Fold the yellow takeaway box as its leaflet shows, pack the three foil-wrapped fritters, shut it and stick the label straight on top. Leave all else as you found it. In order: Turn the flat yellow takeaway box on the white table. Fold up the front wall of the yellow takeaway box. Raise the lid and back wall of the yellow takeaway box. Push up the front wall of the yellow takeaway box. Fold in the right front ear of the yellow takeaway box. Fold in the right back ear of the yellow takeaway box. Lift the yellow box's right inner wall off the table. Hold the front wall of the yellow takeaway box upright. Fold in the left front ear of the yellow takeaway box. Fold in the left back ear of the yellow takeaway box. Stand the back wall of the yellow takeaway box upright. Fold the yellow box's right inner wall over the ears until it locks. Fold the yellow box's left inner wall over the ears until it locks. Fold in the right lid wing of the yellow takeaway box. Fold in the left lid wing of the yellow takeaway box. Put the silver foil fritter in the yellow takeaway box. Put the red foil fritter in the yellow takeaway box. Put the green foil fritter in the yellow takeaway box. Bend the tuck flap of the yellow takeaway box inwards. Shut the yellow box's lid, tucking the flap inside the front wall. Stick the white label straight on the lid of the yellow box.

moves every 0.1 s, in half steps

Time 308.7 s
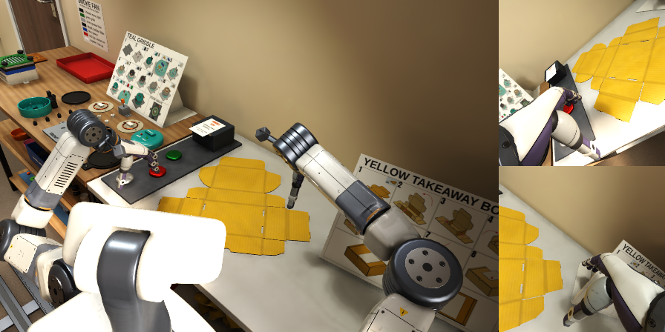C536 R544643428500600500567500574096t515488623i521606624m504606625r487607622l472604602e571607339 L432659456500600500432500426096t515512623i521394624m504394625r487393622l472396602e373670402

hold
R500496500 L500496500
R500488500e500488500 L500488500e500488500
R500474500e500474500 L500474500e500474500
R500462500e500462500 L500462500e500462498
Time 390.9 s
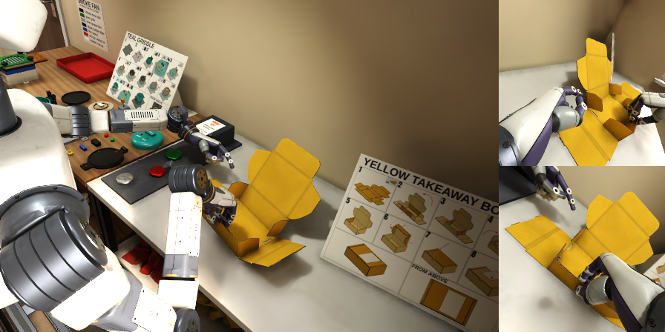C536 R488678437498600498572503570000t515539624i520552626m504551624r487548621l472549609e472672350 L482672488514550415401500484000t533423596i529389621m505460565r490462559l478462555e377640494

Lt495559532i495487491m500479540r499495531l501503514
Lt487594518i493488491m499440549r497460555l498484543
Lt484589496i494487489m499420531r497416543l493439545
Lt487558484i497491493m499435507r499413514l490415517
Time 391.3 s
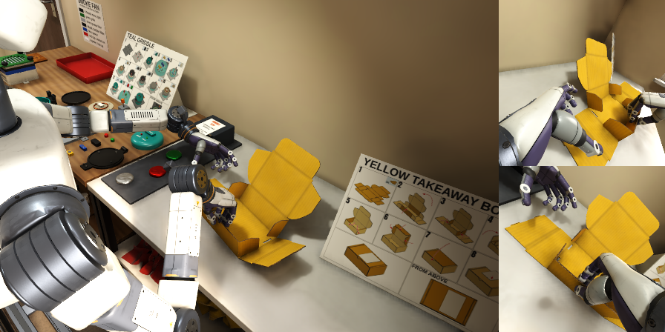C536 R488678437498600498572503570000t515539624i520552626m504551624r487548621l472549609e472672350 L482672488514550415401500484096t519519620i521374610m504394617r487405617l474429606e377640494

Lt494528483m500467493r500444490l494431489
Lm500484493r501481491l499469482
Lm500492496r500494496l501491491
Ll500494494
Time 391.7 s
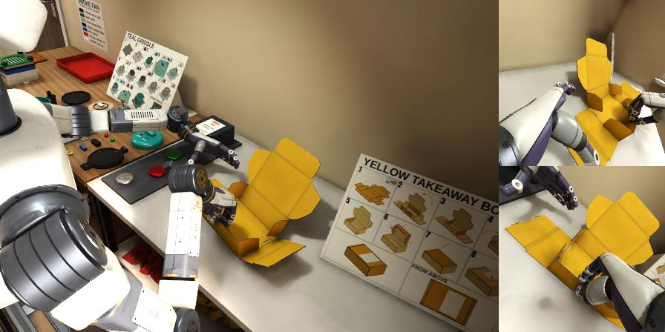C536 R488678437498600498572503570000t515539624i520552626m504551624r487548621l472549609e472672350 L482672488514550415401500484096t516536608i521370607m504370609r488370605l470378587e377639494

Lr500499499
Lt498500499
L505502495499496504500t499500499
L520506484501486513500e494486509
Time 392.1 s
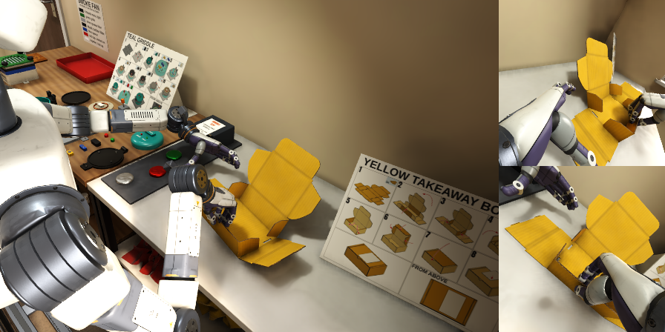C536 R488678437498600498572503570000t515539624i520552626m504551624r487548621l472549609e472672350 L482673488515550415402498482096t515536606i521370607m504370608r488369604l470376585e376639494

L531508470504478521500
L536508465503472525500
L538510463503472525500
L539512461504476521500
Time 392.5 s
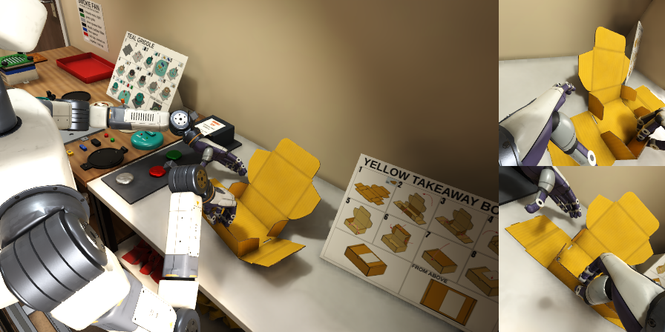C536 R488678437498600498572503570000t515539624i520552626m504551624r487548621l472549609e472672350 L490675481521556420408482464096t515536606i521370607m504370608r488369604l470376585e376635497

L540512457503482517500
L536514454500488508500
L529514457
L524512462500498502500
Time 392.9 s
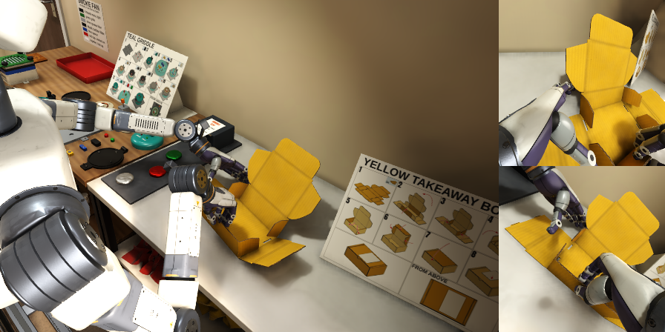C536 R488678437498600498572503570000t515539624i520552626m504551624r487548621l472549609e472672350 L497678472524557421412478457096t515536606i521370607m504370608r488369604l470376585e381635497

L521506466500496502500
L521502470500494502500
L515502468498494502500e514496501
L500500469500492502500
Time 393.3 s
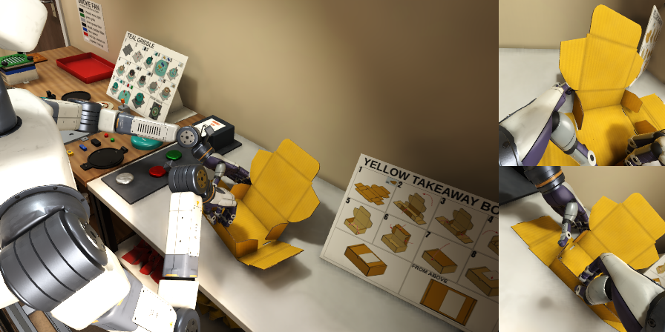C536 R488678437498600498572503570000t515540624i520553626m504551624r487547621l472549609e472672350 L500678465526557422415476454096t515536606i520370607m504370608r488369604l470376585e384635497

L486500470500490502500
R500504500500498500500 L477500471500488500500
L477500473500488500500
L477502473500488500500
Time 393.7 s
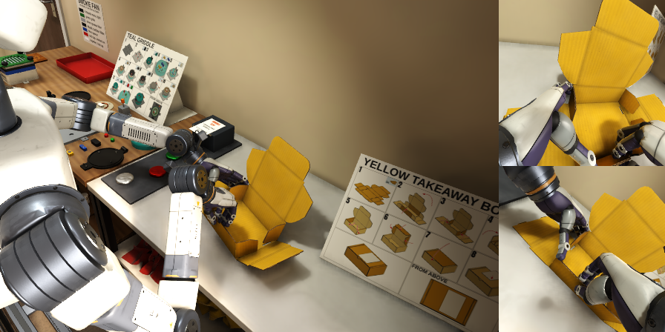C536 R488678437498600498571503570000t515540624i520553626m504551624r487547621l472549609e472672350 L496678460533557425419476447096t515536606i521369606m504370608r488369604l470376585e380634498

L483502474500488500500
L490504480500488498500i500502501
L499506487503490495500
L502508490503492495500i500503501
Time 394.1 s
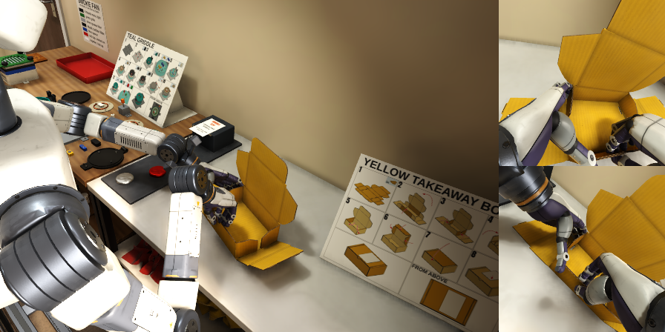C536 R488678437498600498571503570000t515540624i520553626m504551624r487547621l472549609e472672350 L495679457540558429423479440096t515536606i521369606m504369608r488369604l470376585e376637496

L502508492505492495500
L501510494505494495500
L501510496505498495500i500502502
L504510499503500496500
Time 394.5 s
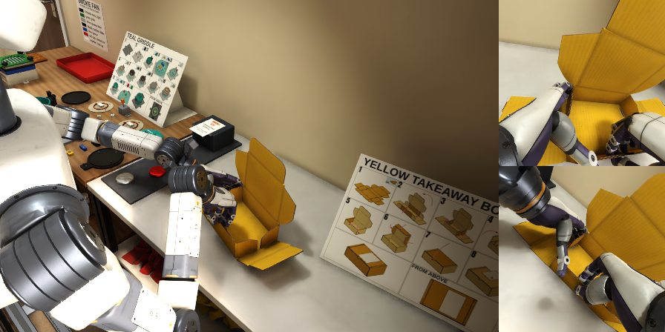C536 R488678437498600498571503570000t515540624i520553626m504551624r487547621l472549609e472672350 L495679456544558432424483437096t517537605i521370606m504369608r488369604l470376585e375640494

L506510501m499502501
Lt497499502
Lt496499502m500501500
Lt495498501i501501501m500499499
Lt494499501m500499500
Rt500520491i500485494r500499500 Li501500501
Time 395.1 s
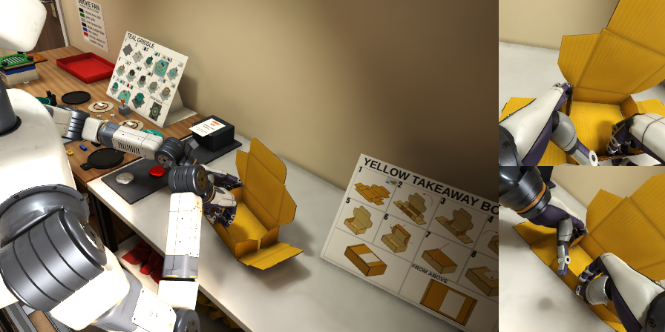C536 R488678437498600498571503570000t515540624i520553626m504551624r487547621l472549609e472672350 L495679456544558431424483437096t518537606i521371607m504370608r488369604l470376585e375640494

Rt500505499i500496499m500499500 Lt493498501
Rt500498500i500501500m500502500r500501500l500502500
Rt500497500i499504500m500504500r500504500l500504500 Lt493499500
Rt500494499i499508499m500508500r500508500l500507500 Lt493499500
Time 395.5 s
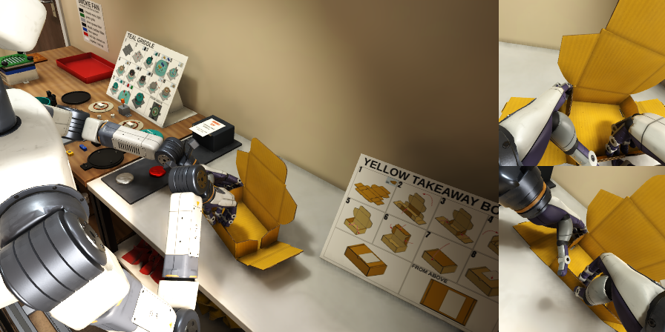C536 R488678437498600498571503570001t515537624i520555626m504553624r487548621l472551609e472672350 L495679456544558431424483437096t517537606i521370607m504369608r488369604l470376585e375640494

Rt500481500i500520499m500518501r500522501l500519500 Lt492499500i501502501
Rt500484500i501516499m500516501r500518500l500518500
Rt500490501r501511500 Lt492498500
Rt500498500i501502500m500504500r501507500l501508500
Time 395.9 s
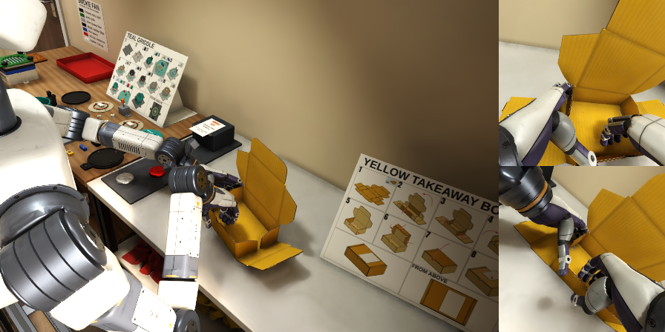C536 R488678437498600498571503570035t515521624i520572625m504570625r487568622l472570609e472672350 L495679456544558431424483437096t516537606i521370607m504369608r488369604l470376585e375640494

Lt492498500
Rr500504500
Lt493498501
hold
hold
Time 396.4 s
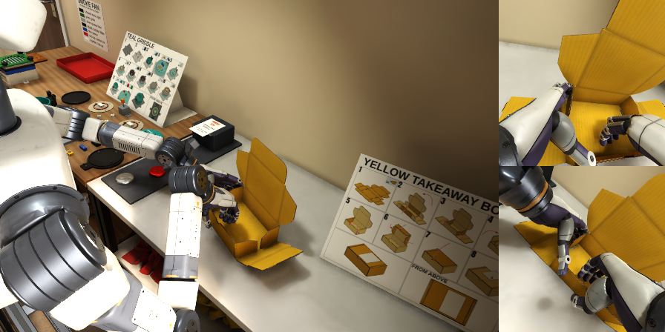C536 R488678437498600498571503570035t515521624i521572625m504571625r488573622l473574610e472672350 L495679456544558431425483437096t515537606i521370607m504369608r488369604l470376585e375640494

R500494500
R500476500e524488511 Lt493498501
R500456502e543478517
R502446500e548472522
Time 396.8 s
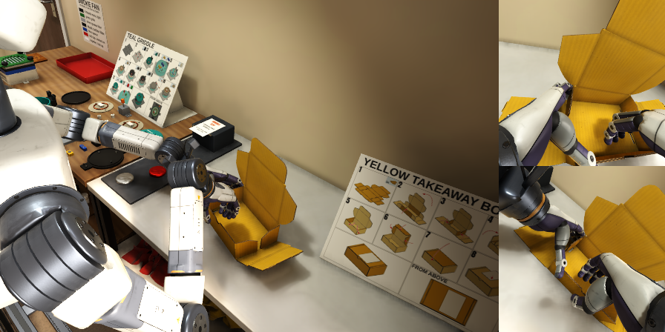C536 R488672437498600498571503570035t515521624i521572625m504571625r488573622l473574610e476670352 L495679456544558431425483437096t515537606i521370607m504369608r488369604l470376585e375640494

R506448493502496500500e536478514
R514458470509486496500 Lt493498501
R521468447517476489500
R526472432521470488500
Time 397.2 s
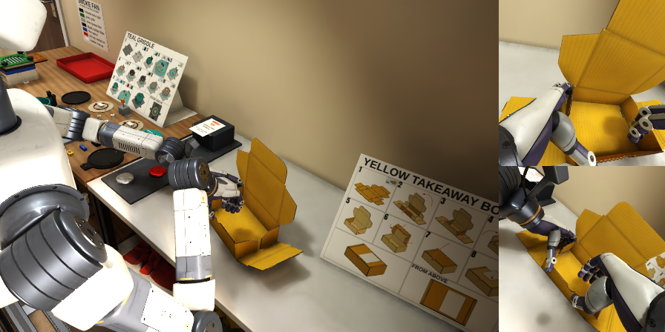C536 R491664430503600506563494578035t515521624i521572625m504571625r488573622l473574610e483668346 L495679456544558431425483437096t515536606i521370607m504369608r488369604l470376585e375640494

R526472432521470488500 Li500501500
R528472434521470488500
R528474436521470488500
R528474434521468488500
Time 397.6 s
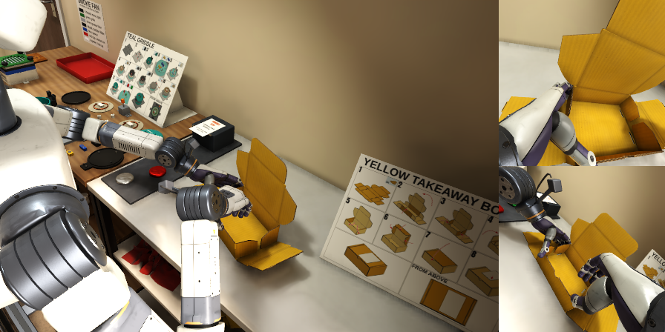C536 R497658417508597522543477587035t515521624i521572625m504571625r488573622l473574610e487667323 L495679456544558431424483437096t515536606i521371607m504369608r488369604l470376585e375640494

R532478433521468488500
R540486435518468492500
R548498436517466495500 Li500501501
R556506438515464499500
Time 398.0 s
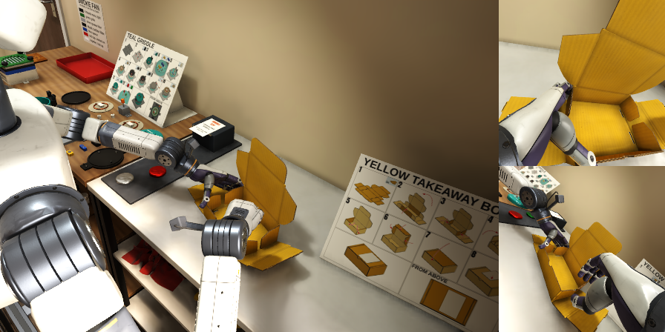C536 R505655404507593536520463591035t515521624i521572625m504572625r488573622l473574610e489657294 L495679456544558431424483437096t515536606i521370607m504369608r488369604l470376585e375640494

R560512439514462501500
R563514442512462502500
R565516442512464502500e508430442 Li501501501
R565514442514464501500e495474474
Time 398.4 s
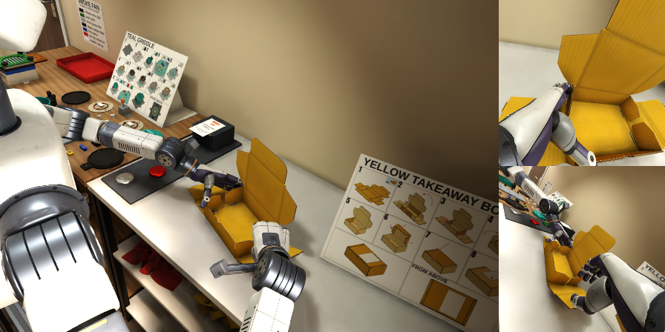C536 R517658392496590544497456590035t515521624i521572625m504572625r488573622l473574610e492638275 L495679456544558431424483437096t515536606i521370607m504369608r488369604l470376585e375640494

R563514444514462501500
R562516446514462501500
R561520451512462500500
R556534467512466502500
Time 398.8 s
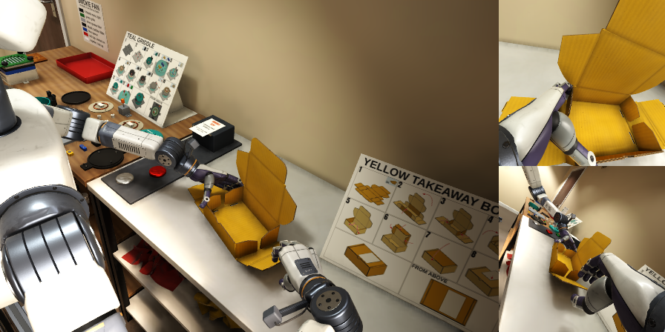C536 R529661381484585550475448582035t515521624i521572625m504572625r488573622l473574610e492641278 L495679456544558431424483437096t515536606i521370607m504369608r488369604l470376585e375640494

R548546485510470502500
R540558504509476504500 Li500501502
R538560512507480504500
R536562516507482504500
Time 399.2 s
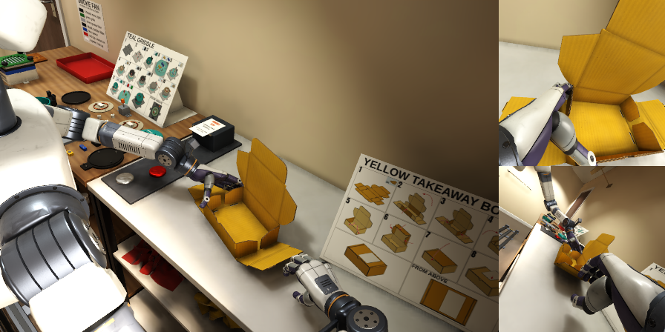C536 R537672382474581552463442572035t515521624i521572625m504572625r488573622l473574610e497648291 L495679456544558431425483437096t515536606i521369607m504369608r488369604l470376585e375640494

R531556519505482503500
R514546530504486503500
R498532538502492502500
R483518543 Li501502501
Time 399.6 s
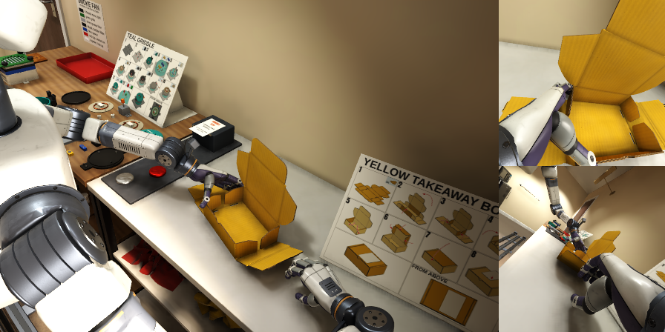C536 R539681388467579552459438567035t515521624i521572625m504572625r488573622l473574610e501652304 L495679456544558431425483437096t515536606i521370607m504369608r488369604l470376585e375640494

R477506540
R486502526500500498500
Li500502500
hold
hold
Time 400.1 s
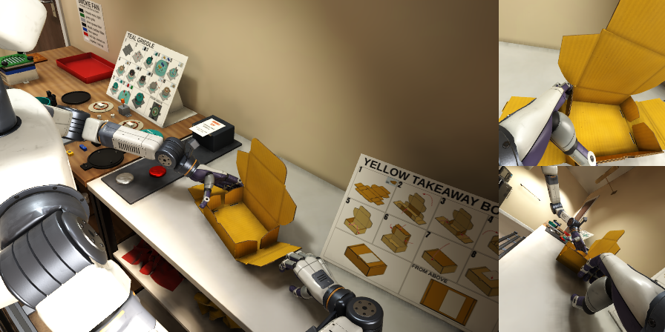C536 R536681392468579552458439567035t515521624i521572625m504571625r488573622l473574610e500653306 L495679456544558431424483437096t515536606i521371607m504369608r488369604l470376585e375640494

R494486509502500502500
R485472521504502503500e499498494
R480466528505502503500 Lt493497501
R480468527505500503500
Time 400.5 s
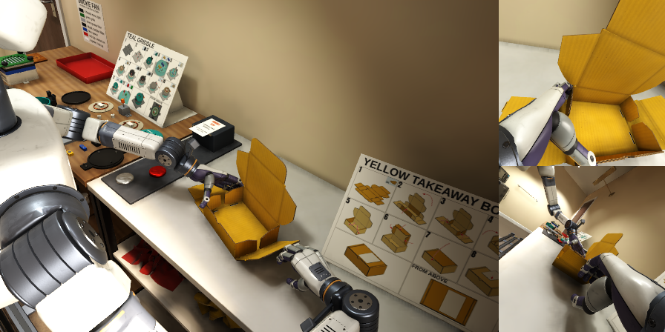C536 R534676396467578554459437566035t515521624i521572625m504571625r488573622l473574610e500653305 L495679456544558431424483437096t515536606i521371607m504369608r488369604l470376585e375640494

R480468527
R481468531504500503500 Li500500501
R481470533m500501500
R480474535
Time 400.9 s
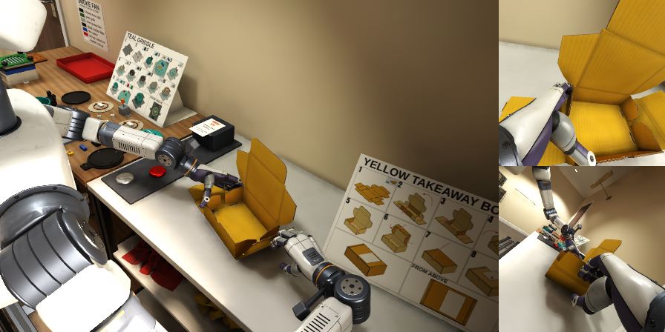C536 R529670402466576556460434564035t515521624i521572625m504571625r488573622l473574610e500654307 L495679456544558431424483437096t515537606i521370607m504369608r488369604l470376585e375640494

R478480536
R474486535504500503500
R472490537m499501501
R472494535505500503500
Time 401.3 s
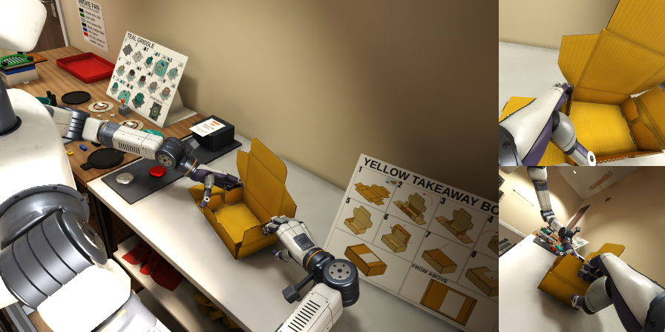C536 R524666409465574557461433563035t515521624i521572625m504572625r488573622l473574610e499656310 L495679456544558431424483437096t515537606i521370607m504369608r488369604l470376585e375640494

R483496523 Lt494497502
R494500509m500501500
hold
Rm501501500
R499502504 Li501502501
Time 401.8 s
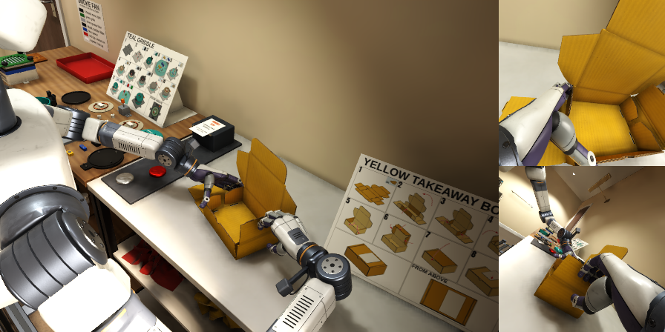C536 R522666412464573558462432562035t515521624i521572625m504572625r488573622l473574610e498657311 L495679456544558431424483437096t515536606i521370607m504369608r488369604l470376585e375640494

R488504516502500502500
R478508528504500503500
R472514535504500503500 Lt494497502i500501501
R475520534
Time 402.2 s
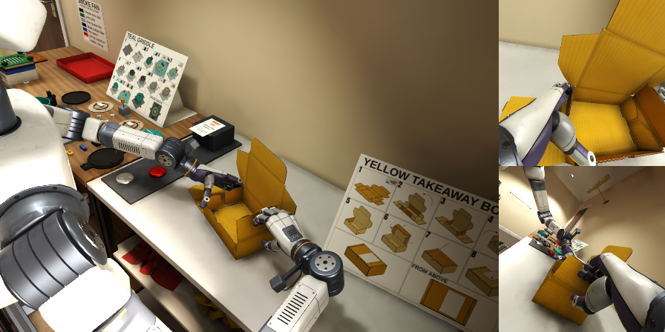C536 R518667416463571560463430561035t515521624i521572625m504572625r488573622l473574610e497659313 L495679456544558431424483437096t515536606i521371607m504369608r488369604l470376585e375640494

R477526530e492510511
R481530525496500497500
R486526518486500491500i501501500
R491520512477500485500
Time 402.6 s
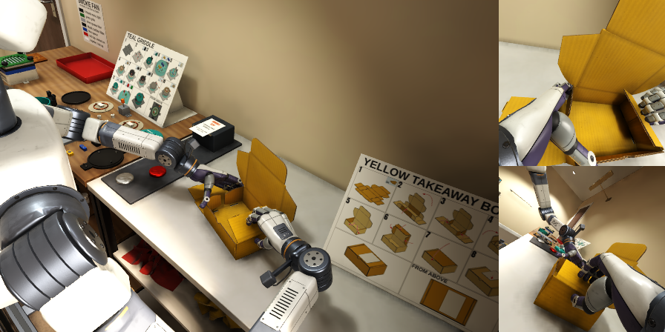C536 R515672421465574557461433563035t515521624i521572625m504572625r488573622l473574610e496660315 L495679456544558431424483437096t515536606i521370607m504369608r488369604l470376585e375640494

R494516509471500482500
R496514509471500484500
R499510506480500490500t500503500i500499500m500499500r500495500l500495500
R499506504t500507499i499497500m500498500
